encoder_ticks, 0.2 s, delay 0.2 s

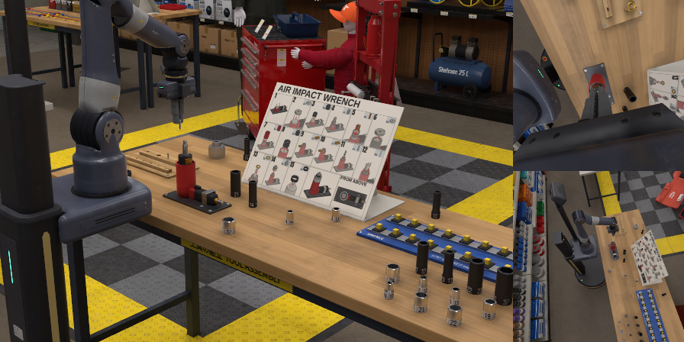R joints -7 10 109 0 61 -83, 372 41 234, 1 0 -100, 100 1 1, 4. Torso joints 575. Base. Camera -1050 -1661 833, 68 66 -33, 70 -72 0
1963,2157,3286,2047,2744,1099,4,575,0,0,2048

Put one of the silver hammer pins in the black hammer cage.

2009,2169,3354,2043,2667,1056,0,575,0,0,2048
